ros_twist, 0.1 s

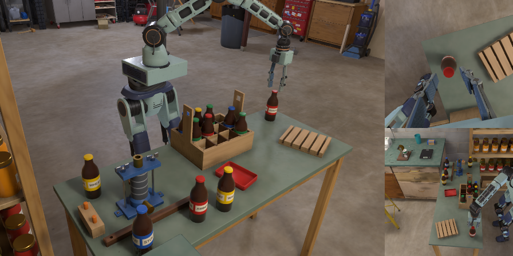R 512 390 196, 1 1 -100, 99 -13 1, 58. Base. Camera 1259 -1004 779, -60 63 -49, 71 70 5

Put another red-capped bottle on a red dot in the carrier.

twist: {linear: {x: -0.001, y: -0.003, z: -0.079}, angular: {x: 0.00, y: 0.00, z: 0.00}}
gripper: {position: 0.058}
cmd_vel: {linear: {x: 0.000, y: 0.000}, angular: {z: 0.00}}
